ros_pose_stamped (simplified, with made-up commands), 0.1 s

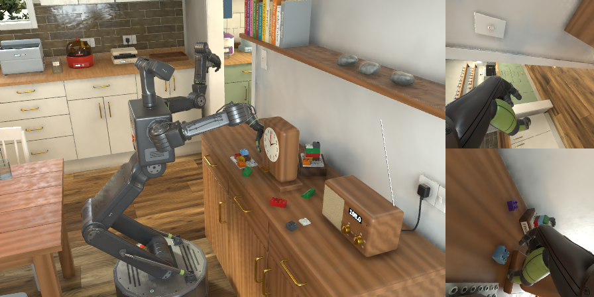R 553 -148 61, -13 -52 -84, 97 -23 -1, 38, tips 15 10 124, 15 83 125, 7 43 74, -10 40 66, -21 39 59. L 481 540 304, -8 61 -79, -99 -12 1, 26, tips 15 -18 124, 15 -75 126, 7 -43 74, -10 -40 66, -22 -39 59. Base. Camera -191 -1800 888, 27 87 -41, 95 -31 -2
right_pose: {position: {x: 0.5534, y: -0.1479, z: 0.0611}, orientation: {x: 0.752, y: 0.597, z: -0.222, w: 0.170}}
right_gripper: {position: 0.0378}
right_thumb: {thumb_x: 0.0151, thumb_y: 0.0104, thumb_z: 0.1243}
right_index: {index_x: 0.0153, index_y: 0.0831, index_z: 0.1254}
right_middle: {middle_x: 0.0066, middle_y: 0.0433, middle_z: 0.0737}
right_ring: {ring_x: -0.0097, ring_y: 0.0401, ring_z: 0.0660}
right_little: {little_x: -0.0214, little_y: 0.0387, little_z: 0.0595}
left_pose: {position: {x: 0.4814, y: 0.5405, z: 0.3036}, orientation: {x: -0.707, y: 0.628, z: 0.245, w: 0.213}}
left_gripper: {position: 0.0261}
left_thumb: {thumb_x: 0.0148, thumb_y: -0.0179, thumb_z: 0.1243}
left_index: {index_x: 0.0150, index_y: -0.0748, index_z: 0.1256}
left_middle: {middle_x: 0.0065, middle_y: -0.0433, middle_z: 0.0737}
left_ring: {ring_x: -0.0101, ring_y: -0.0399, ring_z: 0.0661}
left_little: {little_x: -0.0216, little_y: -0.0387, little_z: 0.0593}
base: {forward: 0.0000, left: 0.0000, turn_left: 0.000}

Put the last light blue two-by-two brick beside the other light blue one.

right_pose: {position: {x: 0.5557, y: -0.1495, z: 0.0558}, orientation: {x: 0.754, y: 0.594, z: -0.221, w: 0.172}}
right_gripper: {position: 0.0379}
right_thumb: {thumb_x: 0.0152, thumb_y: 0.0100, thumb_z: 0.1243}
right_index: {index_x: 0.0155, index_y: 0.0833, index_z: 0.1253}
right_middle: {middle_x: 0.0066, middle_y: 0.0439, middle_z: 0.0730}
right_ring: {ring_x: -0.0097, ring_y: 0.0401, ring_z: 0.0659}
right_little: {little_x: -0.0212, little_y: 0.0387, little_z: 0.0591}
left_pose: {position: {x: 0.4813, y: 0.5404, z: 0.3036}, orientation: {x: -0.707, y: 0.628, z: 0.245, w: 0.213}}
left_gripper: {position: 0.0256}
left_thumb: {thumb_x: 0.0147, thumb_y: -0.0181, thumb_z: 0.1243}
left_index: {index_x: 0.0149, index_y: -0.0750, index_z: 0.1256}
left_middle: {middle_x: 0.0065, middle_y: -0.0432, middle_z: 0.0738}
left_ring: {ring_x: -0.0101, ring_y: -0.0399, ring_z: 0.0662}
left_little: {little_x: -0.0213, little_y: -0.0386, little_z: 0.0592}
